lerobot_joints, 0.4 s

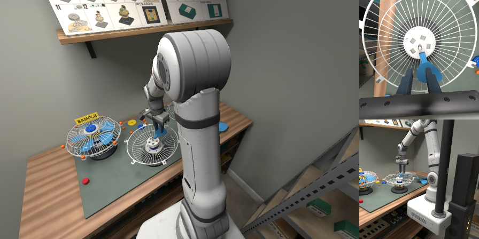R joints 4 12 118 1 49 60, 487 -27 187, 0 1 -100, 90 44 0, 26. Torso joints 519. Base. Camera -3 111 707, 66 -35 -67, -47 -88 0
{"j1.pos": 3.9, "j2.pos": 12.3, "j3.pos": 118.2, "j4.pos": 0.7, "j5.pos": 49.5, "j6.pos": 59.6, "grip.pos": 24, "t1.pos": 519.3, "forward.pos": 0.0, "left.pos": 0.0, "turn_left.pos": 0.0}

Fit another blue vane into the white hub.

{"j1.pos": 15.4, "j2.pos": 13.9, "j3.pos": 115.8, "j4.pos": 1.4, "j5.pos": 50.3, "j6.pos": 83.3, "grip.pos": 24, "t1.pos": 519.3, "forward.pos": 0.2, "left.pos": 0.0, "turn_left.pos": 0.0}
